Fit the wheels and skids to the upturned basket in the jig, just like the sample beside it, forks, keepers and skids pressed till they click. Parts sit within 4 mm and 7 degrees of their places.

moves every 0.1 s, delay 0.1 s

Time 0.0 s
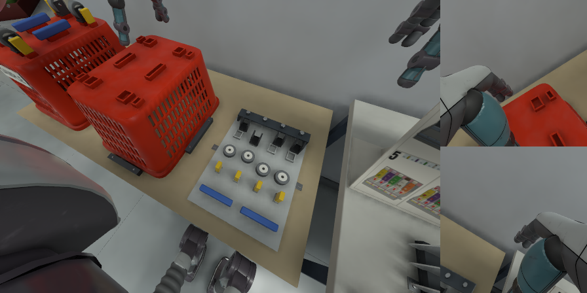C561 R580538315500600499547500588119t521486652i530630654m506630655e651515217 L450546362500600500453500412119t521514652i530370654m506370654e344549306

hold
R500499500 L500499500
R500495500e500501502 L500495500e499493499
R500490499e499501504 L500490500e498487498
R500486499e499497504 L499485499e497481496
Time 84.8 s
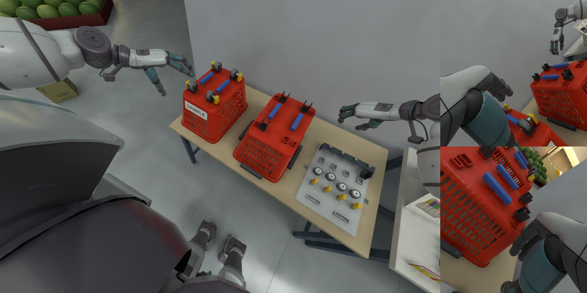C561 R647633350521594528423498564049t521523653i530593655m506594654e641606213 L454600378540591514415542469119t521514652i530370654m506370654e334533286

R537527470507502493500
R536528471507502493500
R536530471506502493500
R535532472506502493500
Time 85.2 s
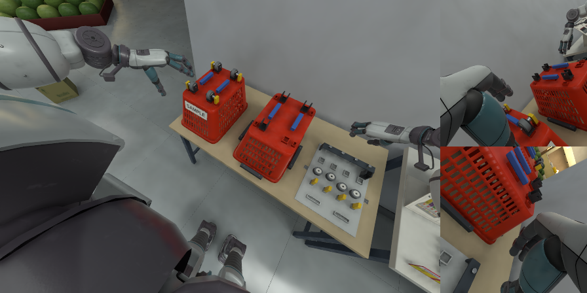C561 R663644337531588537425499566049t521523653i530593655m506594654e641606196 L454600378540591514415542469119t521514652i530370654m506370654e334533286

R535534472506502493500
R534535473506502493500
R532536475506502493500
R530537476506501493500
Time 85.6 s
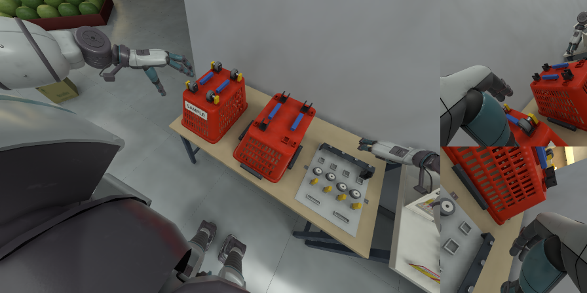C561 R678658326540581543426500568049t521523653i530593655m506594654e638608183 L454600378540591514415542469119t521514652i530370654m506370654e334533286

R528537478506501494500
R524535481504502495500
R520532484502502496500
R516527488501501498500
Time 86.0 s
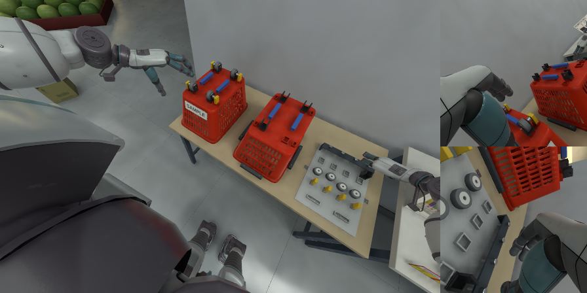C561 R690673317547574549428500569049t521523653i530593655m506594654e633613178 L454600378540591514415542469119t521514652i530370654m506370654e334533286

R513523491501500499500
R510517493
R506513495
R503507497
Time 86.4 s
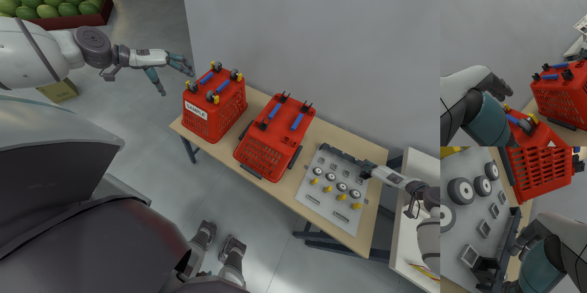C561 R696682313548572550428501569049t521523653i530593655m506594654e630618179 L454600378540591514415542469119t521514652i530370654m506370654e334533286

hold
R500500500
hold
R500501500
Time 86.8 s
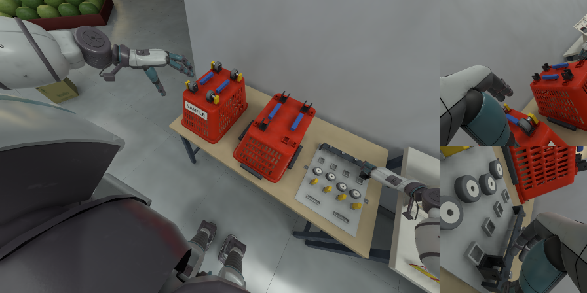C561 R697684312549572549428501569049t521523653i530593655m506594654e629618180 L454600378540591514415542469119t521514652i530370654m506370654e334533286

R501503501
R501507501500500501500
R501512501
R501515501499501501500
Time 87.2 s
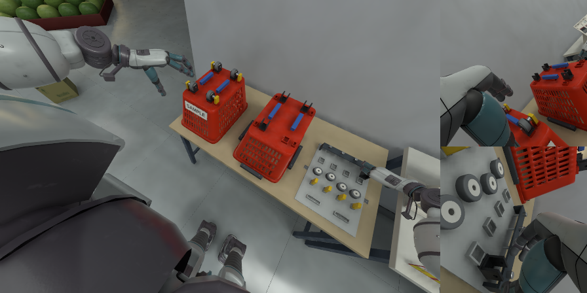C561 R697686312548572549428501569049t521523653i530593655m506594654e629619181 L454600378540591514415542469119t521514652i530370654m506370654e334533286

R500517501
R500517501
R499515500
R500510500
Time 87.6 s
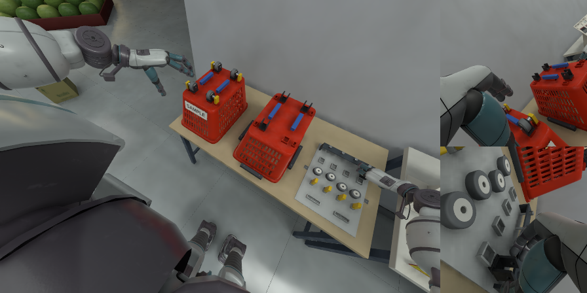C561 R698692313548573548428500570049t521523653i530593655m506594654e627622184 L454600378540591514415542469119t521514652i530370654m506370654e334533286

R500505499500500500500
Rm500501501
hold
hold
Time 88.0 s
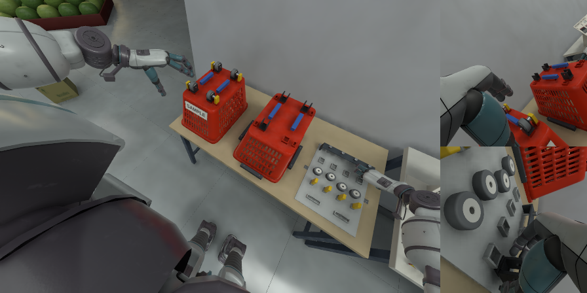C561 R697695312548573549428500570049t521523653i530593655m506593654e626623185 L454600378540591514415542468119t521514652i530370654m506370654e334533287

R503501502t500502500i500498500m500499501
R503503502t500505501i500495500m500496501
R503503502i500495500
Rt500504500i500495500m499496500
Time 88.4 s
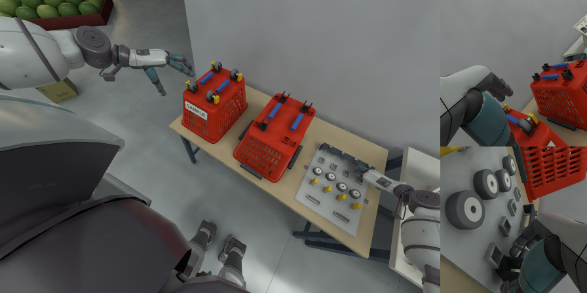C561 R698695313547573549428500569045t521525653i530591655m507590654e626623186 L454600378540591514415542469119t521514652i530370654m506370654e334533287

R502500502500500500500t500506500i500495500m499495500
Ri500495500m499495500
Rt500505500i500495500m499495500
Rt500501500i500494500m499495500
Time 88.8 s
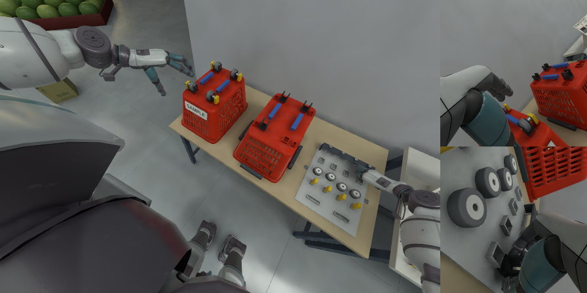C561 R698696313547573549428500569033t521531654i530584655m506586655e626623187 L454600378540591514415542469119t521514652i530370654m506370654e334533286

Ri500500499m500494500
Rt501509498i500495499m500498499
R502498501t502523494i500488497m500495498
R502493501t503534489i500480494m500491496
